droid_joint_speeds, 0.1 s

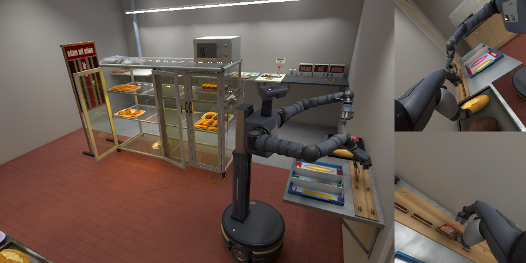R joints 94 12 -91 81 56 -72 68, 641 43 98, 8 1 -100, 99 13 8, 24, tips 15 27 124, 24 66 126, 6 66 125, -10 40 66, -22 39 59. L joints 100 72 -79 74 138 -95 -67, 486 392 231, 4 -25 -97, -14 96 -26, 68, tips 15 -5 124, 24 -88 126, 6 -88 125, -10 -40 66, -21 -39 60. Torso joints 645. Base. Camera 564 -1518 959, -53 73 -42, 82 57 -5

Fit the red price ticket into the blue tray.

[-0.14, 0.02, -0.06, 0.05, -0.15, 0.08, 0.07, 0.75, 0.000, 0.000, 0.000, 0.000, 0.000, 0.000, 0.000, 0.000, 0.000, 0.000, 0.000, 0.000, 0.000, 0.000, 0.000, 0.00, 0.01, 0.00, 0.01, 0.00, 0.00, 0.00, 0.30, 0.000, 0.000, 0.000, 0.000, 0.000, 0.000, 0.000, 0.000, 0.000, 0.000, 0.000, 0.000, 0.000, 0.000, 0.000, 0.000, 0.000, 0.000, 0.00]
